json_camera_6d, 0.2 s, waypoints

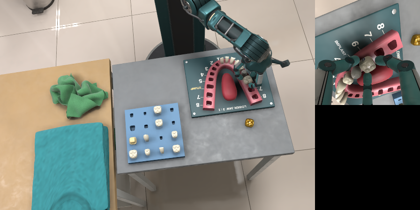R 336 -98 1128, -1 49 87, -71 62 -35, 37, tips 0 -27 152, 23 13 152, -23 13 152. Base. Camera 1110, -12 -36 -92
{"arm": {"position": [0.336, -0.098, 1.128], "rotation": [0.709, 0.616, -0.343, -0.705, 0.616, -0.351], "gripper": 0.037, "thumb": [0.000, -0.027, 0.152], "index": [0.023, 0.013, 0.152], "middle": [-0.023, 0.013, 0.152]}, "base": [0.000, 0.000, 0.000]}

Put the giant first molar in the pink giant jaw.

{"arm": {"position": [0.332, -0.103, 1.113], "rotation": [0.709, 0.617, -0.343, -0.705, 0.615, -0.352], "gripper": 0.037, "thumb": [0.000, -0.028, 0.153], "index": [0.023, 0.013, 0.152], "middle": [-0.023, 0.013, 0.152]}, "base": [0.000, 0.000, 0.000]}
